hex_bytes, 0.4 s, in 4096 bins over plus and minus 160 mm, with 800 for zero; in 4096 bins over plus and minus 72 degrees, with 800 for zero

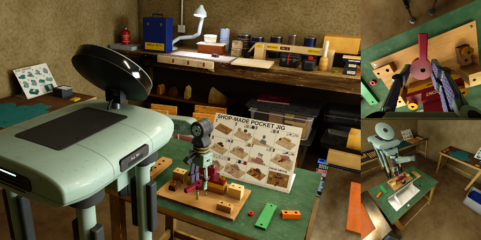R 95 753 1219, 0 100 0, -65 1 76, 48. Base. Camera 1691, 1 36 93, 100 -2 0

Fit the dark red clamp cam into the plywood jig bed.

8158268C080380184CADA800800800
